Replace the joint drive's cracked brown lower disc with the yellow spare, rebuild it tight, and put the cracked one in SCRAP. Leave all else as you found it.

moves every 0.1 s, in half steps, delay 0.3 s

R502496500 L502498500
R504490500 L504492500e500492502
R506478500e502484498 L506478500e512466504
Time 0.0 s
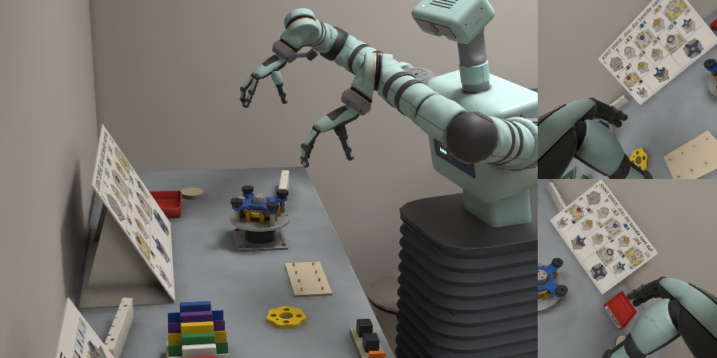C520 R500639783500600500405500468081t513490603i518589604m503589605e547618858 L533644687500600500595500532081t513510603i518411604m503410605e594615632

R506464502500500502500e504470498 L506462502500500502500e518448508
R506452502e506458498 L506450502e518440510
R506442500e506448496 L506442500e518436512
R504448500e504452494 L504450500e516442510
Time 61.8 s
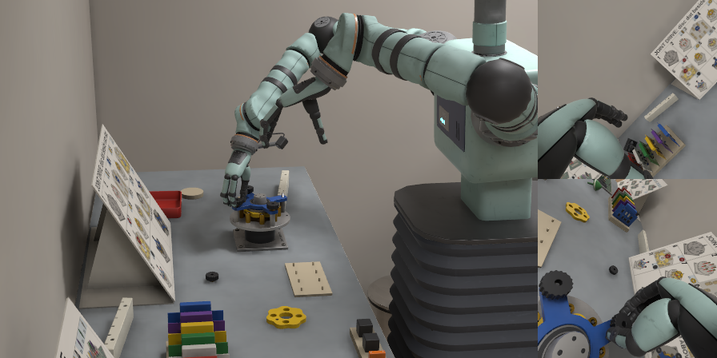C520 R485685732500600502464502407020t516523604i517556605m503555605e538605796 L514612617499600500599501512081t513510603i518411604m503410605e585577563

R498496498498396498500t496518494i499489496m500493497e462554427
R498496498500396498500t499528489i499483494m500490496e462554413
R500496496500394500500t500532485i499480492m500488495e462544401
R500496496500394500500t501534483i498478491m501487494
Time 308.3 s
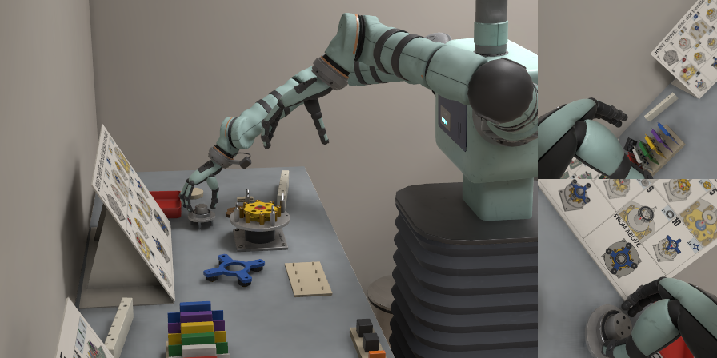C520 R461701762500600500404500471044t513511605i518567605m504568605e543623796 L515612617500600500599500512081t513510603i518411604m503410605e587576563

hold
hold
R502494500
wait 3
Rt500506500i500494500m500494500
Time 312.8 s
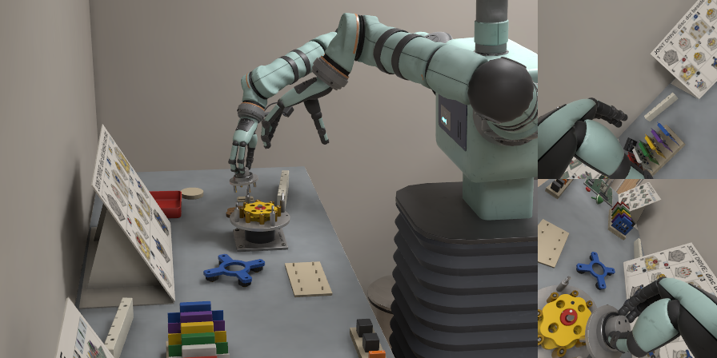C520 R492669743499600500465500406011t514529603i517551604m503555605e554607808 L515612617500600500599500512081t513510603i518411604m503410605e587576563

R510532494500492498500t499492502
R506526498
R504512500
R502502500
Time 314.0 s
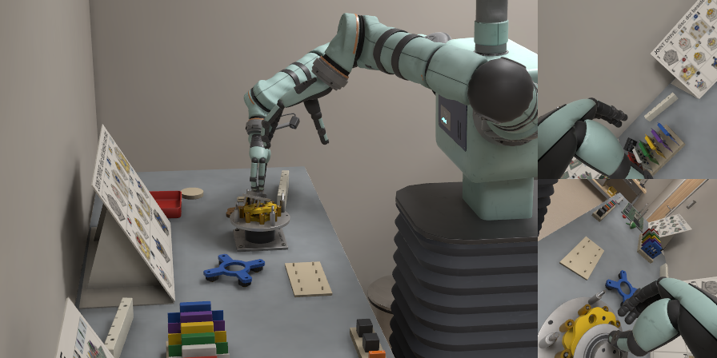C520 R498675739500600500482500402025t512521604i518558605m503558606e553610807 L515612617500600500599500512081t513510603i518411604m503410605e587576563

R505498524476518507500
R505502526476520507500
R505502526476520509500
R505504524476520511500
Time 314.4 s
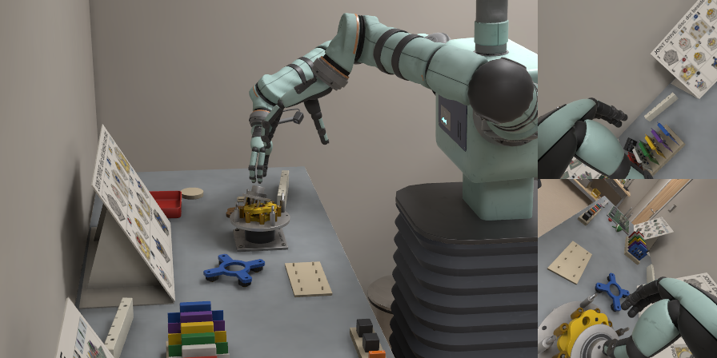C520 R498673742496599487472486405043t512512604i518567605m503567606e560610812 L515612617500600500599500512081t513510603i518411604m503410605e587576563

R505504524476520511500
R504502520480518508500e542532515
R504500516484514508500e538536511
R504500508492508506500e524526505
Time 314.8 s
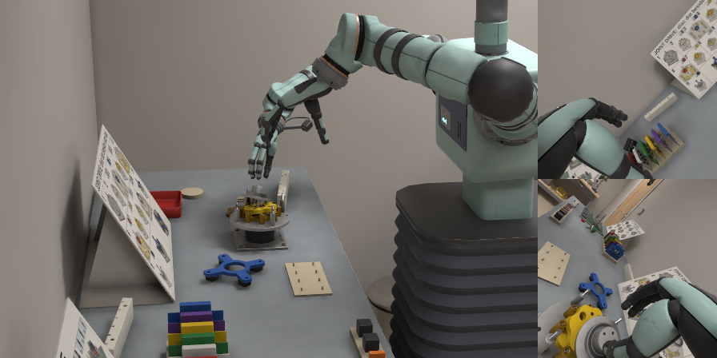C520 R498674748485594469458466416044t512511604i518568605m503568606e570613817 L515612617500600500599500512081t513510603i518411604m503410605e587576563

Re506510500
hold
hold
hold
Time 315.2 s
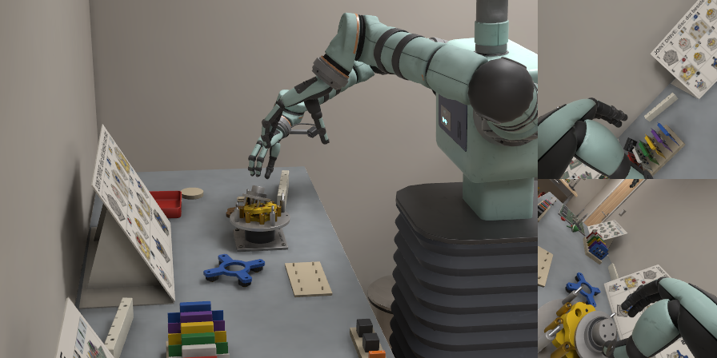C520 R499674750480592466455460420044t512511604i518568605m503568606e575618818 L515612617499600500599500512081t513510603i518411604m503410605e587576563

hold
R500508496500500498500
R498520490e492528492
R496522490500500498500e492532490
R496520490
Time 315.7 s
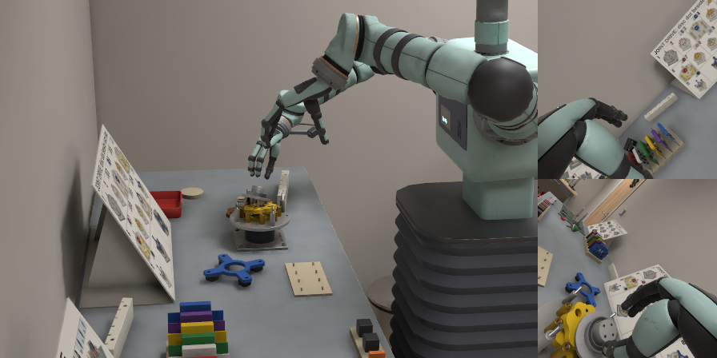C520 R499675749481592465455460420044t512511604i518568605m503568606e575619818 L515612617500600500599500512081t513510603i518411604m503410605e586576563

R498516490
R500514494502500500500
R502506496
R502500498500500500500
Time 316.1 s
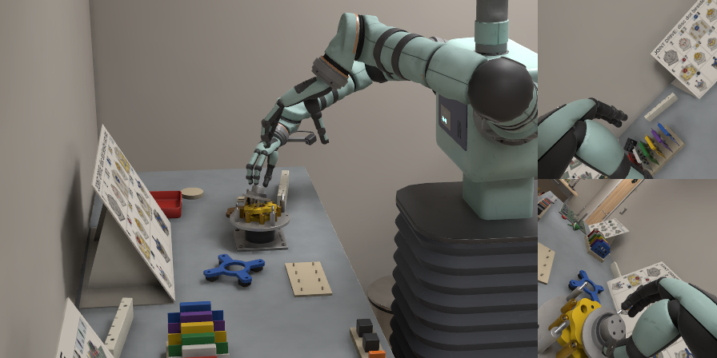C520 R497680747482592465455461420044t512511604i518568605m503568606e573624816 L515612617500600500599500512081t513510603i518411604m503410605e586576563

hold
hold
Rt500506500i500494500m500494500
Rt500512500i500489500m500488500
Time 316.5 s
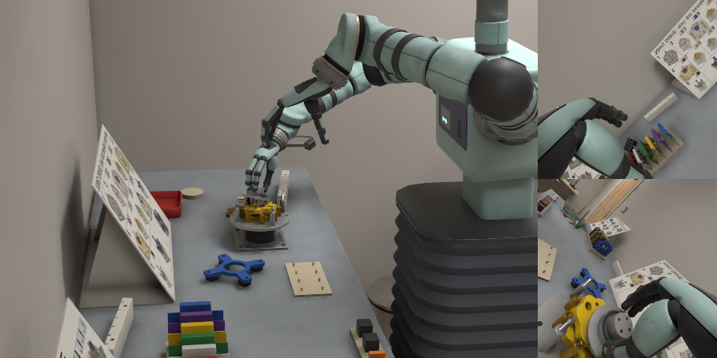C520 R497682747482592466455461420044t512511604i518568605m503568606e573625815 L515612617500600500599500512081t513510603i518411604m503410605e587576563

Rt500503500i500496500m500496500
Rt501506499i500497499m500499499
Rt500501500i500497500m500497500
Rt500503500i500495500m500495500
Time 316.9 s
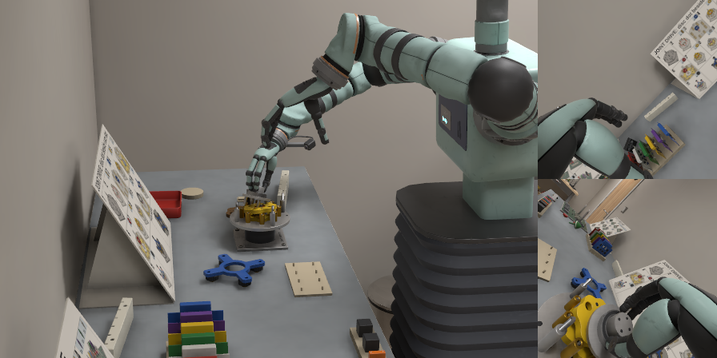C520 R497682747482592466455461420028t512519604i518560605m503559606e573625815 L515612617500600500599500512081t513510603i518411604m503410605e587576563

Rt500498500
Rt500504499i500499499m500500499
Rt501510498i499497499m500499499
Rt501515497i499495499m500498499
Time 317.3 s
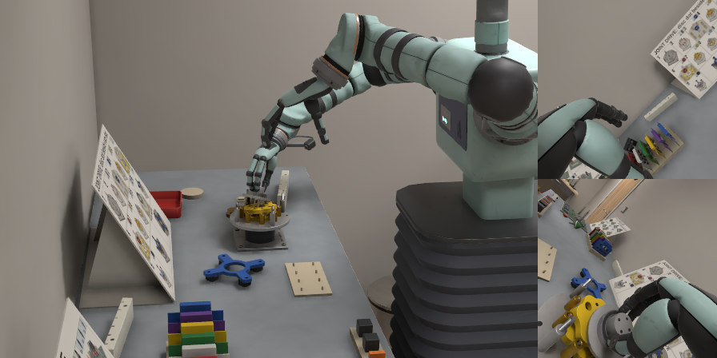C520 R497682747482592466455461420026t513519604i518557605m503557606e573625815 L515612617500600500599500512081t513510603i518411604m503410605e586576563

Rt501512497i500494498
Rt501512497i500491498m501494498
hold
hold
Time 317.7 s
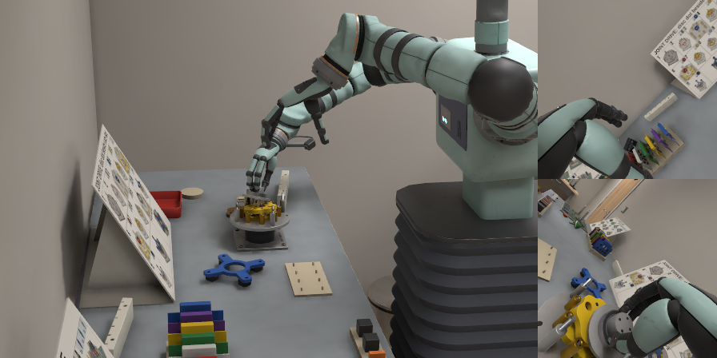C520 R497682747482592466455461420023t513522604i518557605m503558605e573625815 L515612617500600500599500512081t513510603i518411604m503410605e586576563

R502494500
R502490502
R504486504
R504486504
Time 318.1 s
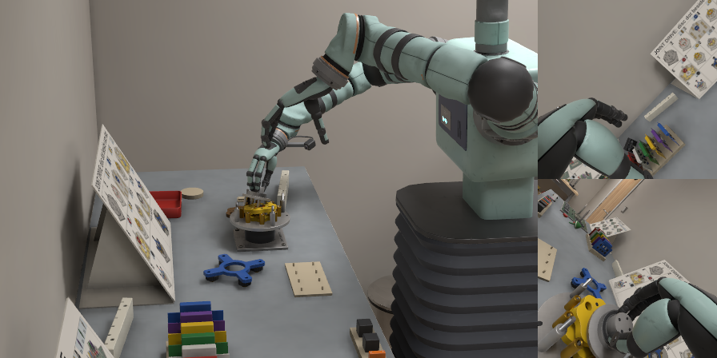C520 R497682747482592466455461420023t513522604i518557605m504558605e573625815 L515612617500600500599500512081t513510603i518411604m503410605e587576563

R504486504
R504486504
R504488502
hold
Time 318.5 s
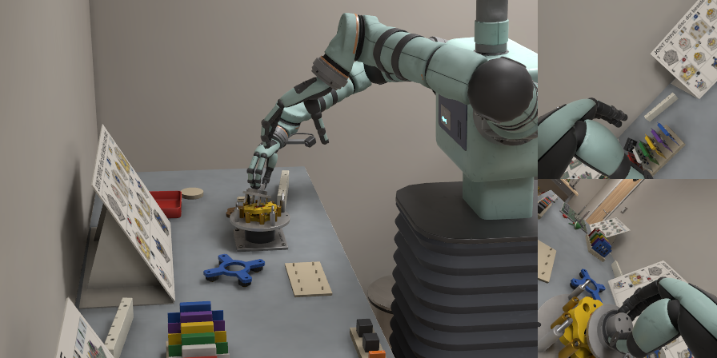C520 R498679748482592466455461420023t513522604i518557605m504558605e573623816 L515612617500600500599500512081t513510603i518411604m503410605e587576563

hold
hold
R502488500
R504480502
R504474500
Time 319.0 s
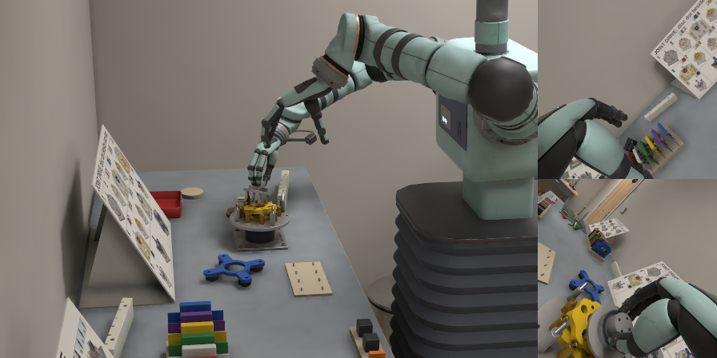C520 R498679748482592466455461420023t513522604i518557605m504558605e574623816 L515612617500600500599500512081t513510603i518411604m503410605e587576563

R502470500502500500500
R500468498510500496500
R500470494516500492500
R498476492522500487500
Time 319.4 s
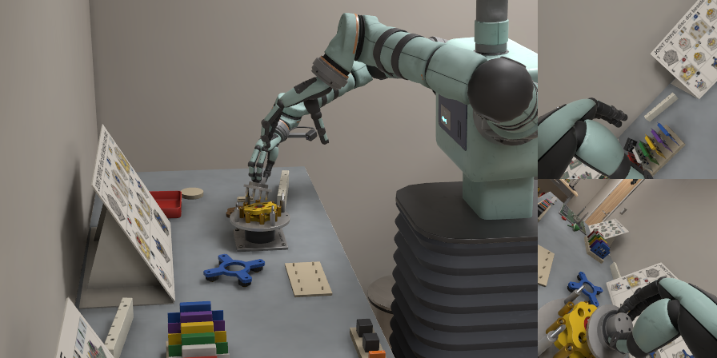C520 R498675748482592466455462420023t513522604i518557605m504558605e574619817 L515612617500600500599500512081t513510603i518411604m503410605e587576563

R496480492526498487500
R496482492526500487500
R498482492526500487500
R498482494524500487500
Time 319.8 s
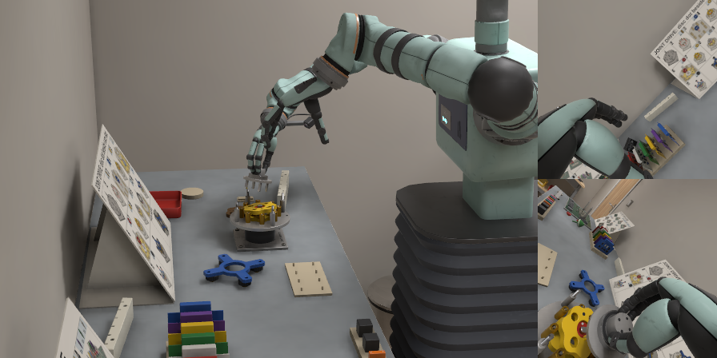C520 R497670747489597479453476415023t513522604i518557605m504558605e567609816 L515612617500600500599500512081t513510603i518411604m503410605e586576563

R498484494520500490500
hold
R502494498504500500500
R502496500
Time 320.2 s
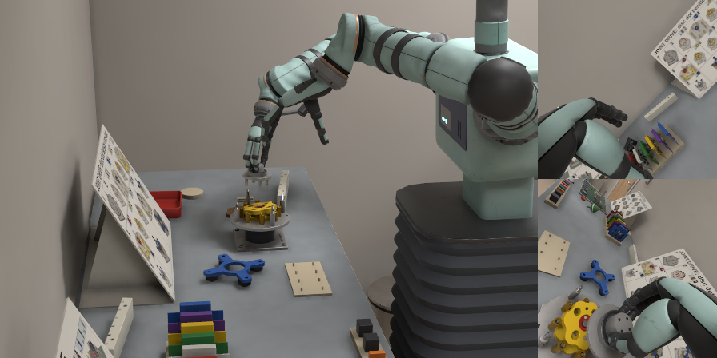C520 R496667747499600497451497413023t513522604i518557605m504558605e561605813 L515612617500600500599500512081t513510603i518411604m503410605e587576563

hold
R500496500500502500500
R492496504500508500500
R480496508500514500500
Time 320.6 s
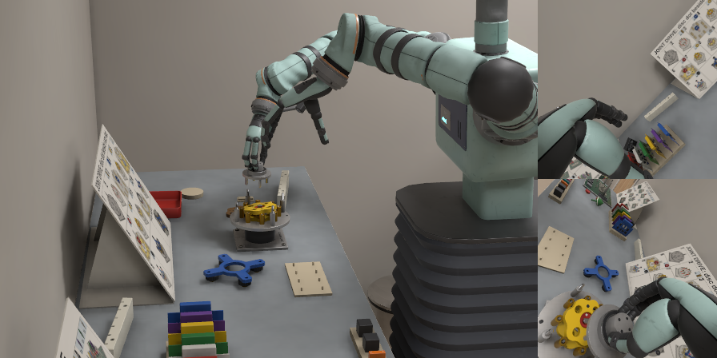C520 R496667747500600501451500413023t513522604i518557605m504558605e560604812 L515612617500600500599500512081t513510603i518411604m503410605e587576563

R464496515500522500500
R454496519500530500500
R451496523500534502500
R451494523500534502500
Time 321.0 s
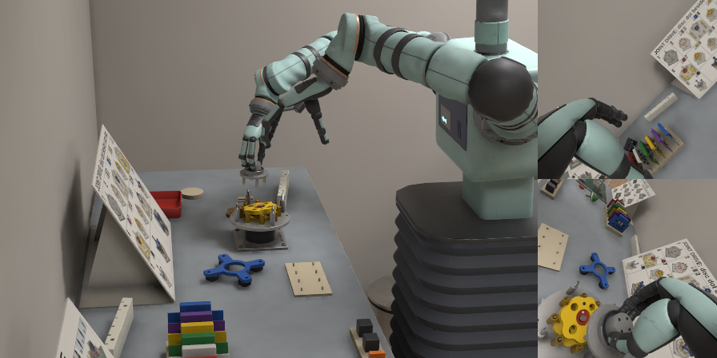C520 R491667749500600500442501418023t513522604i518557605m504558605e559605812 L515612617500600500599500512081t513510603i518411604m503410605e587576563

R448494521500534502500
R449500523500534502500
R451514523500534502500e476508483
R452530521502534502500
